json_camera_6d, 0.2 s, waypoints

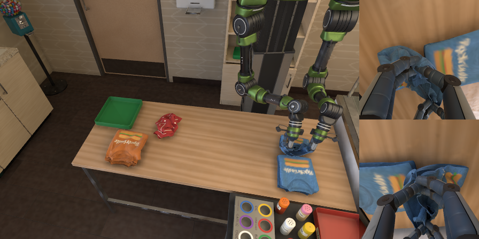R 586 140 1309, 6 68 73, 20 -73 66, 0, tips 0 -2 140, 12 2 142, -12 8 144. L 709 153 1287, 6 68 73, -54 64 -55, 0, tips 0 1 140, 12 -6 145, -12 -7 144. Base. Camera 1190, -6 -68 -73
{"right": {"position": [0.586, 0.140, 1.309], "rotation": [-0.978, -0.110, 0.177, 0.201, -0.725, 0.659], "gripper": 0.000, "thumb": [0.000, -0.002, 0.140], "index": [0.012, 0.002, 0.142], "middle": [-0.012, 0.008, 0.144]}, "left": {"position": [0.709, 0.153, 1.287], "rotation": [0.841, 0.361, -0.403, -0.538, 0.641, -0.548], "gripper": 0.000, "thumb": [0.000, 0.001, 0.140], "index": [0.012, -0.006, 0.145], "middle": [-0.012, -0.007, 0.144]}, "base": [0.000, 0.000, 0.000]}

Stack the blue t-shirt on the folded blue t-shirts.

{"right": {"position": [0.582, 0.156, 1.292], "rotation": [-0.978, -0.110, 0.177, 0.201, -0.723, 0.661], "gripper": 0.000, "thumb": [0.000, 0.016, 0.128], "index": [0.012, -0.011, 0.135], "middle": [-0.012, -0.010, 0.135]}, "left": {"position": [0.704, 0.169, 1.270], "rotation": [0.841, 0.359, -0.405, -0.538, 0.636, -0.554], "gripper": 0.000, "thumb": [0.000, -0.016, 0.129], "index": [0.012, 0.011, 0.135], "middle": [-0.012, 0.012, 0.134]}, "base": [0.000, 0.000, 0.000]}
